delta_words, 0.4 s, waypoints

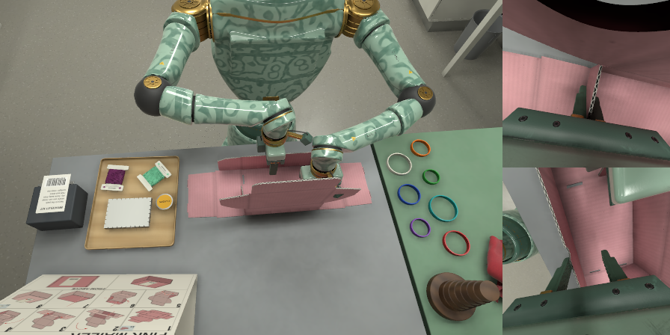R 73 827 432, 1 100 -8, 8 -8 -99, 55. L 211 895 356, 4 98 -20, -100 2 -9, 3. Base. Camera 911, 1 89 45, 100 -2 0

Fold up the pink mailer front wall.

R left 9 up 25 away 17 tipaway 2 cw 2 close 1 L right 1 down 9 away 2 tipaway 1 tipright 2 close 2 B500500500
